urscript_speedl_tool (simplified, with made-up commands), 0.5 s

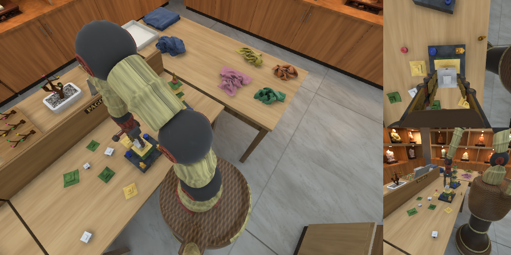R -291 882 415, 1 100 0, 79 0 -61, 49. Base. Camera 1832, 0 87 50, 100 0 0

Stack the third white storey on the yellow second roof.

speedl(in_tool([0.001, 0.001, 0.017, 0.00, 0.00, 0.00]), a=5)
rq_move(177)
set_base([0.000, 0.000, 0.000])
